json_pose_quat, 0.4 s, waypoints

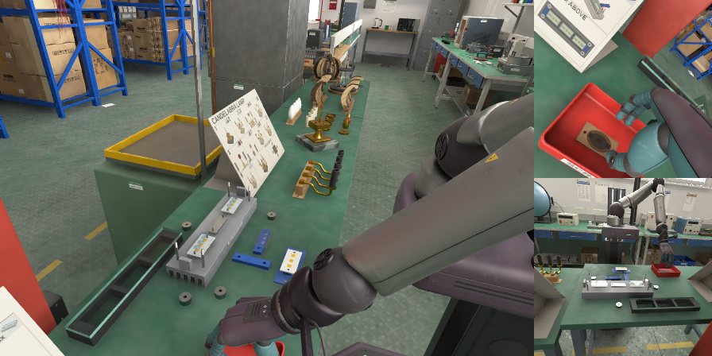R 358 326 886, 4 1 -100, 99 11 4, 44, tips 15 17 124, 24 77 126, 7 76 125, -10 40 61, -21 39 56. Base. Camera 258 587 1376, 24 -84 -49, -95 -30 4
{"arm": {"position": [0.358, 0.326, 0.886], "rotation": [0.012, 0.667, 0.745, 0.014], "gripper": 0.044, "thumb": [0.015, 0.017, 0.124], "index": [0.024, 0.077, 0.126], "middle": [0.007, 0.076, 0.125], "ring": [-0.010, 0.040, 0.061], "little": [-0.021, 0.039, 0.056]}, "base": [0.000, 0.000, 0.000]}

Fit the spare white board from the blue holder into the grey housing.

{"arm": {"position": [0.357, 0.256, 0.894], "rotation": [0.008, 0.363, 0.932, 0.015], "middle": [0.007, 0.077, 0.125], "ring": [-0.010, 0.040, 0.065], "little": [-0.021, 0.039, 0.059]}}
